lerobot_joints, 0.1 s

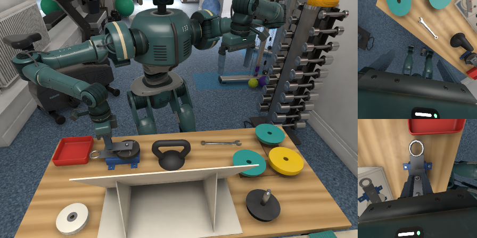R joints 38 89 -45 125 -95 85 139, 330 -378 89, 1 0 -100, -98 22 -1, 20. L joints 110 31 -81 101 -68 106 -106, 404 103 311, 0 0 -100, 0 -100 0, 110. Torso joints 377. Base. Camera 935 -423 655, -68 38 -63, 49 87 0
{"right_j1.pos": 38.2, "right_j2.pos": 88.6, "right_j3.pos": -44.9, "right_j4.pos": 125.0, "right_j5.pos": -95.1, "right_j6.pos": 84.6, "right_j7.pos": 138.6, "right_grip.pos": 18, "left_j1.pos": 110.4, "left_j2.pos": 31.4, "left_j3.pos": -80.7, "left_j4.pos": 100.9, "left_j5.pos": -68.4, "left_j6.pos": 105.6, "left_j7.pos": -106.0, "left_grip.pos": 100, "t1.pos": 377.3, "forward.pos": 0.0, "left.pos": 0.0, "turn_left.pos": 0.0}

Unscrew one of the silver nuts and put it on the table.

{"right_j1.pos": 38.2, "right_j2.pos": 88.6, "right_j3.pos": -44.9, "right_j4.pos": 124.9, "right_j5.pos": -94.9, "right_j6.pos": 84.6, "right_j7.pos": 139.3, "right_grip.pos": 18, "left_j1.pos": 110.4, "left_j2.pos": 31.4, "left_j3.pos": -80.7, "left_j4.pos": 100.9, "left_j5.pos": -68.4, "left_j6.pos": 105.6, "left_j7.pos": -106.0, "left_grip.pos": 100, "t1.pos": 377.3, "forward.pos": -0.1, "left.pos": 0.1, "turn_left.pos": 0.0}
